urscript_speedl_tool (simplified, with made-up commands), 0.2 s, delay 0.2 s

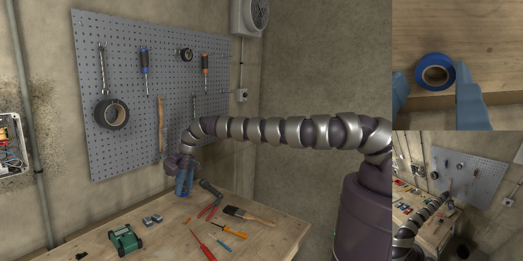R -89 571 1040, -19 98 3, -53 -8 -84, 77. Camera 595, 0 24 97, 100 0 0

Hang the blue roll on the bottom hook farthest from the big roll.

speedl(in_tool([0.000, 0.000, 0.000, 0.00, 0.00, 0.00]), a=5)
rq_move(87)
